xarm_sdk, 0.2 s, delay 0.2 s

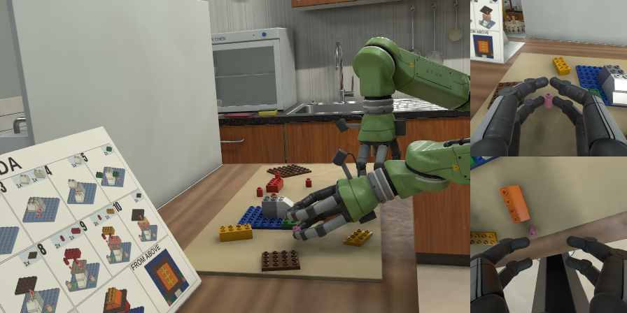R 315 -41 74, 0 0 -100, -21 -98 0, 51, tips 18 -34 133, 18 34 133, -18 34 133, -18 -34 133. L 450 150 51, 91 15 -39, 16 -99 0, 1, tips 19 9 145, 18 -8 144, -18 -14 147, -18 14 147. Base. Camera 234 1015 366, 35 -92 -20, -94 -34 -8
right.set_servo_cartesian([315.0, -40.8, 74.3, 180.0, 0.1, -12.3])
right.set_gripper_position(346)
right.move_thumb(18.4, -33.8, 132.9)
right.move_index(18.4, 33.5, 132.7)
right.move_middle(-18.4, 33.7, 133.2)
right.move_ring(-18.4, -33.6, 133.2)
left.set_servo_cartesian([449.7, 149.7, 51.5, 179.8, -66.9, 9.6])
left.set_gripper_position(5)
left.move_thumb(18.5, 8.6, 144.7)
left.move_index(18.4, -8.1, 144.2)
left.move_middle(-18.4, -13.6, 146.7)
left.move_ring(-18.4, 13.7, 146.9)
base.move(0.0, 0.0, 0.0)

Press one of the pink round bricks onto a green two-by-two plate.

right.set_gripper_position(347)
right.move_thumb(18.4, -33.7, 133.4)
right.move_index(18.4, 33.7, 132.6)
right.move_middle(-18.4, 33.8, 133.4)
right.move_ring(-18.4, -33.7, 133.4)
left.set_servo_cartesian([445.3, 148.1, 41.8, 179.8, -66.9, 9.7])
left.set_gripper_position(3)
left.move_thumb(18.5, 8.3, 144.7)
left.move_index(18.4, -8.6, 144.5)
left.move_middle(-18.4, -6.0, 144.5)
left.move_ring(-18.4, 6.5, 144.3)
base.move(-0.1, 0.0, 0.0)
